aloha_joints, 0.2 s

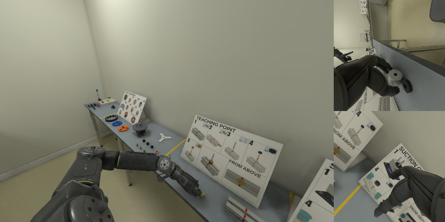R joints 140 44 -144 117 -104 46 -106, 529 -209 216, 0 0 -100, 100 0 0, 81, tips 13 -11 103, 20 89 104, 5 90 105, -8 33 56, -18 33 50. L joints 28 70 -53 114 103 -29 -108, 462 202 28, 68 -20 -71, 27 96 -1, 45, tips 12 -11 105, 20 -68 105, 5 -68 105, -8 -34 55, -18 -33 50. Torso joints 707. Base. Head 43 24. Camera 121 64 591, 67 62 -41, 68 -73 0
[0.490, 1.218, -0.933, 1.988, 1.804, -0.504, -1.881, 0.56, 0.012, -0.011, 0.105, 0.020, -0.068, 0.105, 0.005, -0.068, 0.105, -0.008, -0.034, 0.055, -0.018, -0.033, 0.050, 2.436, 0.774, -2.506, 2.041, -1.816, 0.809, -1.852, 1.00, 0.013, -0.011, 0.103, 0.020, 0.089, 0.104, 0.005, 0.090, 0.105, -0.008, 0.033, 0.056, -0.018, 0.033, 0.050, 0.707, 0.000, 0.000, 0.000, 0.749, 0.423]

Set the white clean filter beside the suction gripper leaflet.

[0.484, 1.207, -0.937, 1.976, 1.800, -0.499, -1.890, 0.55, 0.012, -0.011, 0.105, 0.020, -0.068, 0.105, 0.005, -0.069, 0.106, -0.008, -0.034, 0.054, -0.018, -0.033, 0.049, 2.436, 0.774, -2.506, 2.041, -1.816, 0.809, -1.852, 1.00, 0.013, -0.010, 0.103, 0.020, 0.089, 0.104, 0.005, 0.090, 0.105, -0.009, 0.034, 0.056, -0.018, 0.033, 0.051, 0.707, 0.000, 0.000, 0.000, 0.749, 0.423]
